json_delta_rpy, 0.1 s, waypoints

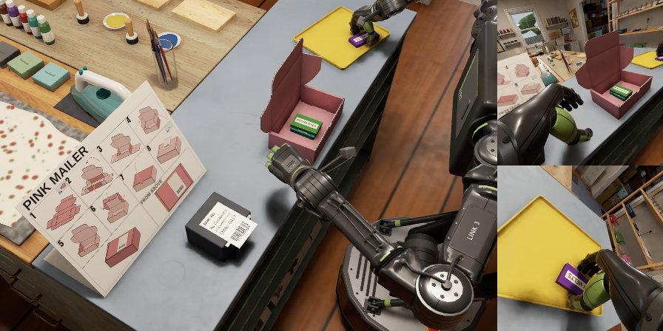R 367 -483 881, -11 -11 -99, 75 -66 -1, 53, tips 15 13 125, 21 81 126, 4 81 125, -12 81 121, -27 83 110. L 448 198 994, -2 -49 -87, -83 50 -26, 52, tips 15 -14 124, 21 -80 126, 4 -81 126, -12 -81 122, -28 -83 109. Base. Camera 341 941 1955, 18 -59 -79, -96 -28 -1

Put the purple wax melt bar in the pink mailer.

{"right": {"position": {"x": 0.4, "y": -0.4, "z": 0.2}, "grip": 0.30, "thumb": {"thumb_x": 0.0, "thumb_y": 8.1, "thumb_z": -0.9}, "index": {"index_x": 0.0, "index_y": -6.7, "index_z": 0.0}, "middle": {"middle_x": -0.5, "middle_y": -4.4, "middle_z": -0.4}, "ring": {"ring_x": 0.0, "ring_y": -9.5, "ring_z": 0.0}, "little": {"little_x": 0.0, "little_y": -8.5, "little_z": -0.1}}, "left": {"position": {"x": 0.3, "y": 0.9, "z": -0.3}, "rotation": {"roll": 0.1, "pitch": -0.1, "yaw": -0.1}, "grip": 0.55, "thumb": {"thumb_x": 0.2, "thumb_y": 0.0, "thumb_z": 0.1}, "index": {"index_x": 0.0, "index_y": -0.2, "index_z": 0.0}, "middle": {"middle_x": 0.0, "middle_y": 0.2, "middle_z": 0.0}, "ring": {"ring_x": 0.0, "ring_y": 0.2, "ring_z": 0.0}, "little": {"little_x": -0.1, "little_y": 0.0, "little_z": 0.0}}, "base": {"forward": 0.0, "left": 0.1, "turn_left": 0.0}}
